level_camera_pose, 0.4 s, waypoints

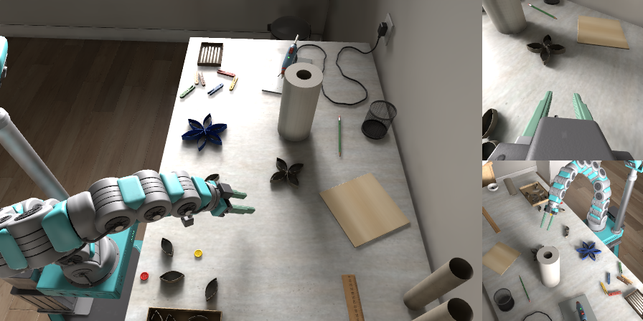R 14 821 460, 63 72 30, 44 0 -90, 38. Camera 895, 0 81 59, 100 0 0
R503705365563572530544500410038

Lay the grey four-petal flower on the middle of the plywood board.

R518708387561572533548500412038
